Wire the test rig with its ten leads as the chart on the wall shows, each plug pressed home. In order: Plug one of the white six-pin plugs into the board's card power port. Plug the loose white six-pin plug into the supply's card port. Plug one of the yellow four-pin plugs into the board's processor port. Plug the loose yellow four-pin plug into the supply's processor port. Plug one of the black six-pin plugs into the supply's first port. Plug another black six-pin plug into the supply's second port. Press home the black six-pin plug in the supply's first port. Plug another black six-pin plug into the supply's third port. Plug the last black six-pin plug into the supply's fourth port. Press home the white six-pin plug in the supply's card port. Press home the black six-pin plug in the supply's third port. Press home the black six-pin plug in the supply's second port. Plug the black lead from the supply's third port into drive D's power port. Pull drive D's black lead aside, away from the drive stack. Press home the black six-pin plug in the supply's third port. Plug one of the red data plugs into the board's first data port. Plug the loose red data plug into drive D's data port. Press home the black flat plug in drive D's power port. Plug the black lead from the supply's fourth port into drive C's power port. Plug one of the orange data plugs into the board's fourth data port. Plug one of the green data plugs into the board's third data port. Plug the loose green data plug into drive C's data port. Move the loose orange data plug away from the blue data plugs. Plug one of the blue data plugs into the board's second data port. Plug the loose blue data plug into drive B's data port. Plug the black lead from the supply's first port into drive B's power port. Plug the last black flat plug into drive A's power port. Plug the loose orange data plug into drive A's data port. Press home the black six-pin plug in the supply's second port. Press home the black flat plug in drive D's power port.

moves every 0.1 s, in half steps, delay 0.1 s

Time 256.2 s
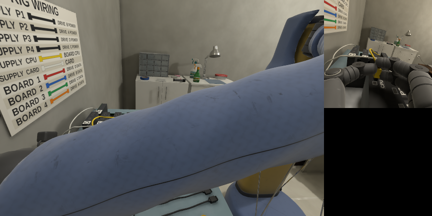C524 R455561342507507600598481495000t500487658i515504660m485513661e565500295

R504514510510502479500
R501512510507502485500
hold
hold
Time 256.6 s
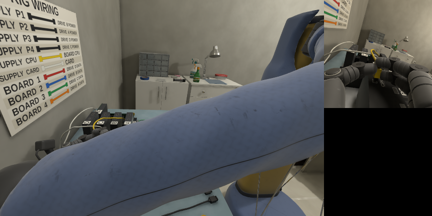C524 R455564343508501600596472493000t500487658i515504660m485513661e562504297

hold
hold
hold
hold
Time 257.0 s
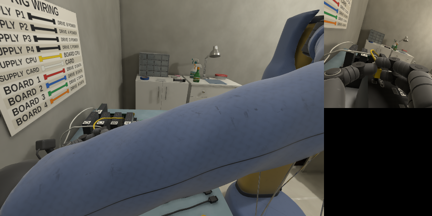C524 R455563343508501600596472493000t500487658i515504660m485513661e562504297

hold
hold
hold
hold
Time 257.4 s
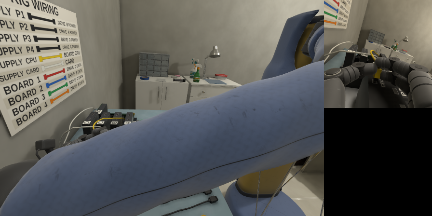C524 R455564343508501600596472493000t500487658i515503660m485513661e562504298

hold
hold
hold
hold
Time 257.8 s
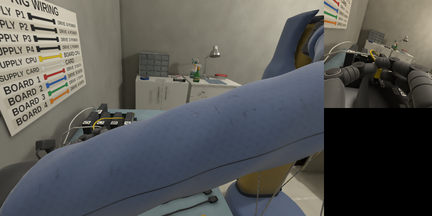C524 R455564343508501600596472493000t500487658i515503660m485513661e562504298

hold
hold
hold
hold
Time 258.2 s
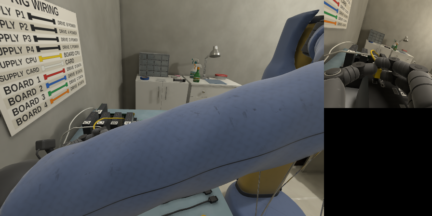C524 R455564343508501600596472493000t500487658i515503660m485513661e562504298

hold
hold
hold
hold
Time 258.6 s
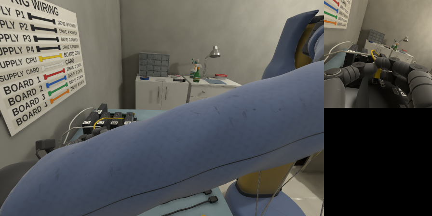C524 R455564343508501600596472493000t500487658i515503660m485513661e562504298

hold
hold
hold
hold
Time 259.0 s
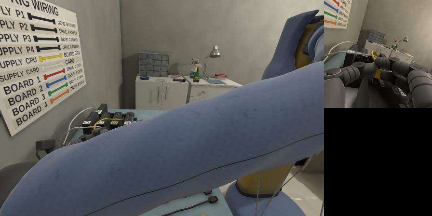C524 R455564343508501600596472493000t500487658i515503660m485513661e562504297

R503498503501500501500
R503500503503502503500
R503502503
R503502503
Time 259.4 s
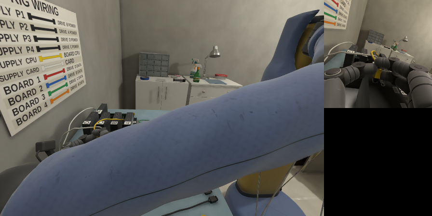C524 R455564343509500600596473492000t500487658i515502659m485513661e561504298

R503500503
R504500504
R503502503
R501504501
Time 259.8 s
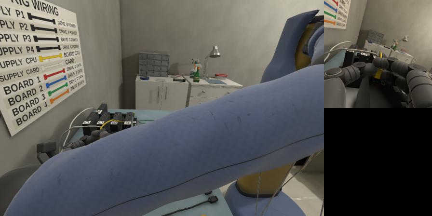C524 R455565343509500600596473492000t500489658i515499658m485513661e561505298

hold
hold
hold
R499500504
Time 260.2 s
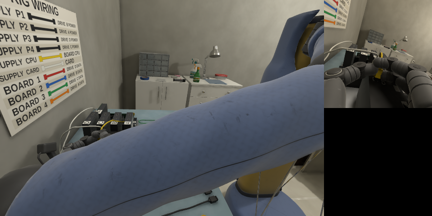C524 R455565343509500600596473492000t500489658i515499658m485514661e561505299

hold
R500502506501500501500
R501502504
R500502503
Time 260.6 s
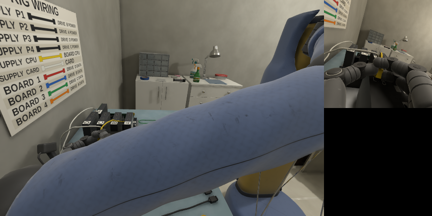C524 R455565343509500600596473492000t500490657i515499658m485514661e561505299

hold
R500502503i500494496m500485492
hold
hold
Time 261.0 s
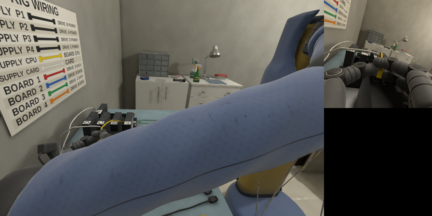C524 R455566344509500600596473492000t500490657i515499658m485515661e561506299

R501496501
R501490501
R500490503
hold
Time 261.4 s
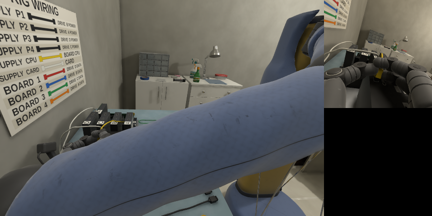C524 R455565343509500600596473492000t500490657i515499658m485514661e561505299

hold
hold
R504494501
hold
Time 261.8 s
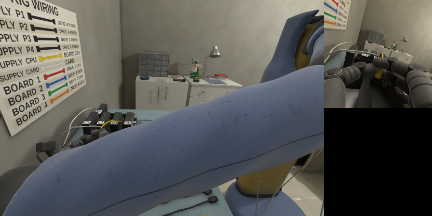C524 R455565344509500600596474491000t500490657i515499658m485514661e561505299

R504496501
R506494503
hold
hold
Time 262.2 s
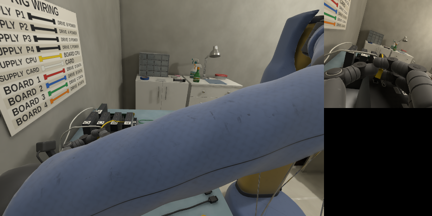C524 R455564343509500600596474492000t500490657i515499658m485514661e561505298

hold
R500494511511504489500
R497492517523508480500e463558548
R494494514527510476500e468576551
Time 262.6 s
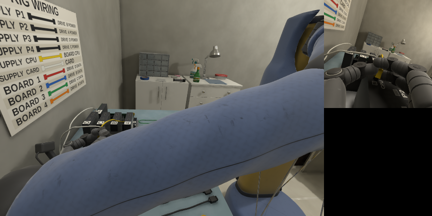C524 R455563344511494599594469488000t500490657i515499658m485514661e560506300

R499498501526510475500e475582549
R503500492523508478500e482580545
R504502487519506482500e494578537
R504500490511504489500e497556528
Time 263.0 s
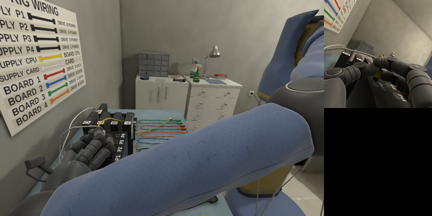C524 R454563343515475596587457475000t500490657i515499658m485514661e558520306

Re490530524
hold
hold
hold
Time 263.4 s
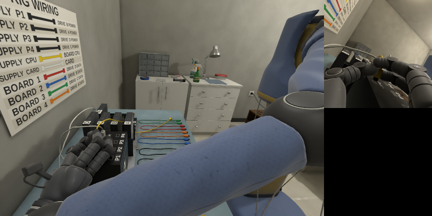C524 R454564342515471594585455473000t500490657i515499658m485514661e559526307

hold
R506498503501496499500
R506500503501494499500
R507500502501494499500e503524506
Re498522510
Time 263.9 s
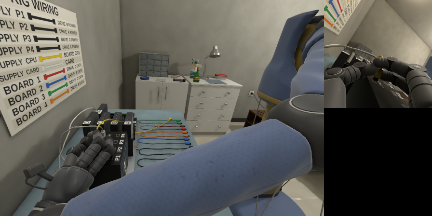C524 R454564342513470595585454474000t500490657i515499658m485514661e561527306

R504500501
R503500503
R503502503
R504502504
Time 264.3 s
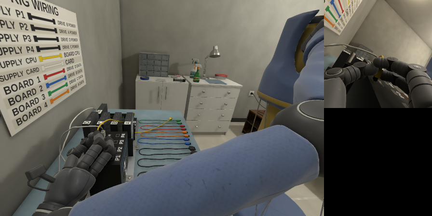C524 R454565342511470595585454475000t500489657i515499658m485513660e562528305

R503502503
R503502503
R503502503
hold
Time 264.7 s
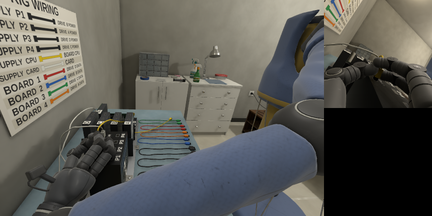C524 R454565342511470595585454475000t500489657i515499658m485513660e562528305

hold
R504502501
R504504501
hold
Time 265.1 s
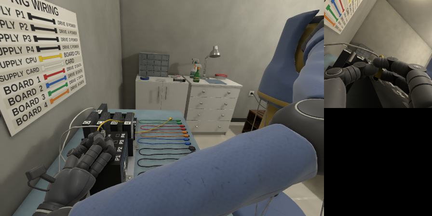C524 R454565342511471595585454476000t500489657i515499658m485513660e562528305

R504504501
R504506501
hold
R503506500
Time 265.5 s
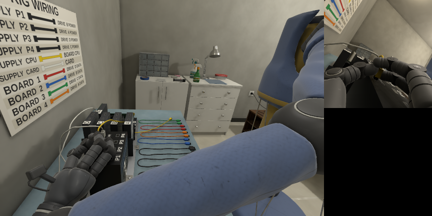C524 R454565342511471595585454476000t500489657i515499658m485513660e562528305

hold
hold
hold
R504504499
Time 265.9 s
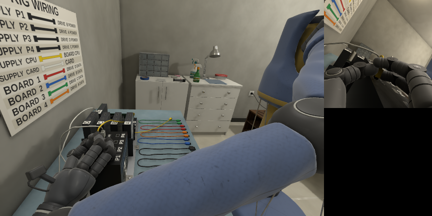C524 R454566342511471595585453476000t500490657i515499658m485514661e562528305

hold
R504506499
hold
hold
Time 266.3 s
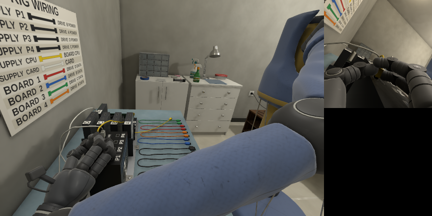C524 R454566342511471595585453476000t500490657i515499658m485514661e562528305

hold
R503506500
hold
hold
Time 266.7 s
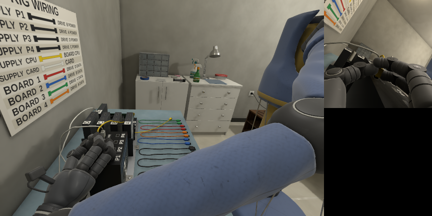C524 R454566342511471595585453476000t500490657i515499658m485514661e561528306

hold
R504506501
hold
R503506500
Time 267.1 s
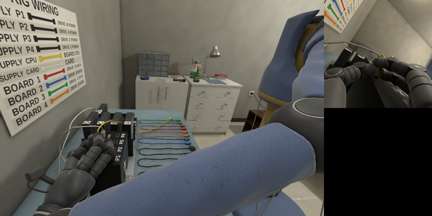C524 R454566342511472595585453476000t500490657i515499658m485514661e561528306

hold
hold
R504504501t500508495i500495497m500489495
R504502501t500503498i500498499m500496498
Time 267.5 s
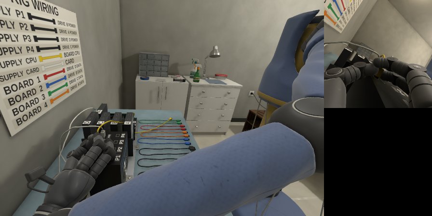C524 R454566342511472595585453476000t500490657i515499658m485514661e561528306

Rt500499500i500501500m500501500
Rt500498500i500502500m500502500
Rt500497500i500503500m500502500
Rt500496500i500504500m500503499
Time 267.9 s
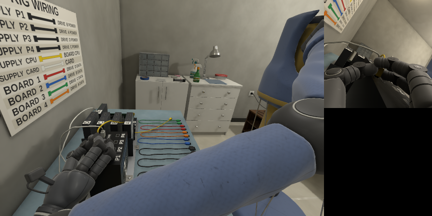C524 R454566342511472595585453476000t500488658i515501658m485517662e562528305

R503492503506504503500t500488500i500517501m500510498
R503484503504508501500t500483502i500521502m500513498e478518532
R503470506m500511498e484512518
R506458503501504501500t500497501i500509501m500502500e493500507
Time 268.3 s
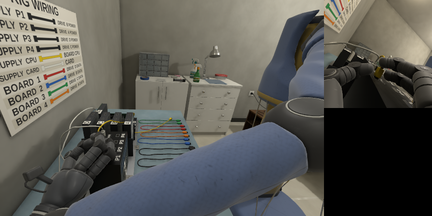C524 R454565342514471595584453473021t500477658i515515659m485526660e560529307

R506444503501504501500m500496500e496490501
R506440503t500503499e496486499
R503460503i500501500m500496500e491492506
hold
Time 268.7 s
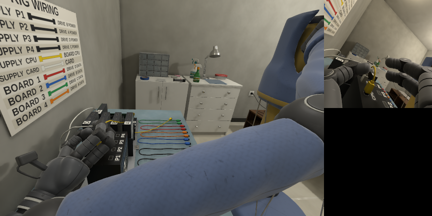C524 R455555342517471594584454471029t500473659i515524660m485526660e563525303

hold
hold
hold
hold
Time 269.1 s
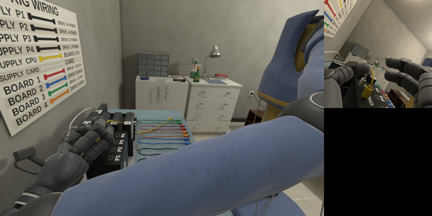C524 R454554342517470594584454470028t500474658i515524660m485524660e563524303

R503494503
hold
R501494504
R499492504497498500500
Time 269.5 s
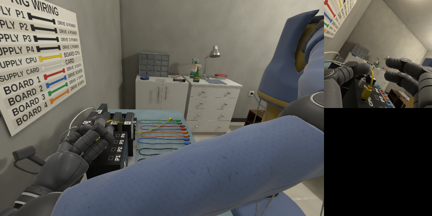C524 R454553342517470594584454470028t500474658i515524660m485524660e563524303

R497490506496496501500
R496488507496496501500
R493486507496498501500
R493484507494498503500e480484514
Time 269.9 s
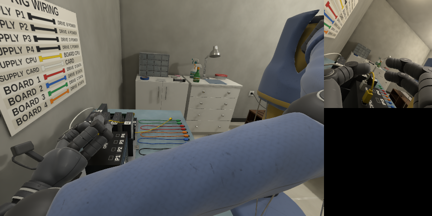C524 R453552342515473595585454473028t500474658i515524660m485524660e563522302

R491482508491496503500e480480511
R490480510491494503500e481478510
R489478511491494503500
R487478513489496503500
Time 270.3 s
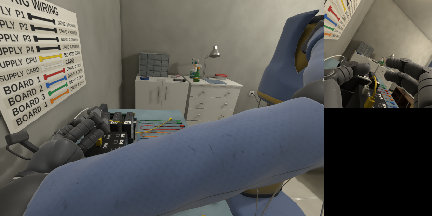C524 R450549344513478597586454478028t500474658i515524660m485524660e562517301

R486480514487496504500
R484478515487494504500e479472512
R487478515486494503500e482466507
R486478517484494504500e480464508
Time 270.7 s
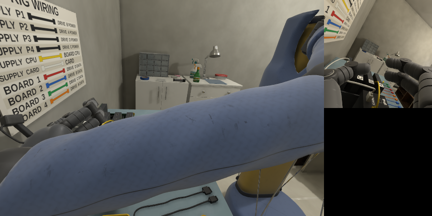C524 R446545346510487599588455486028t500474658i515524660m485524660e561510300

R486478517483494505500e480462511
R486480520482496507500
R486482520480496505500
R486482520479496507500e481458513
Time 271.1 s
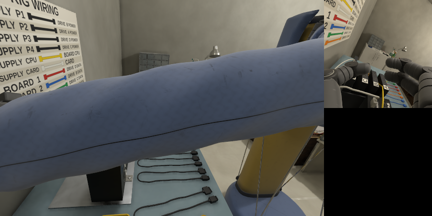C524 R442542350507501600590457494028t500474658i515524660m485524660e560500299

R488482520479496507500e479454515
R490484521477496508500e479452515
R490488521476496507500e480454517
R490490521474498508500e477452520
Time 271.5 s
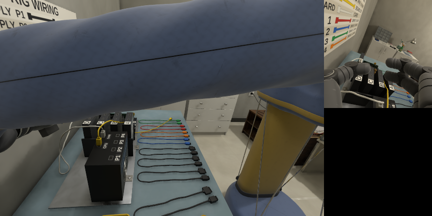C524 R439539354503517599592462504028t500474658i515524660m485524660e559489299

R491492520473500510500e477448522
R494494520472500508500e478448524
R497496517472500508500e478452524
R500498517472502508500
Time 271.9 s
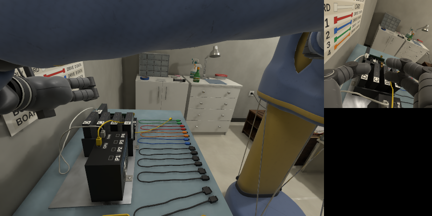C524 R437539357501536593595469511028t500474658i515524660m485524660e557477300

R500498514470504510500
R501502513469506508500e474444534
R504504510469506508500e474450539
R507504510467508509500e474454536
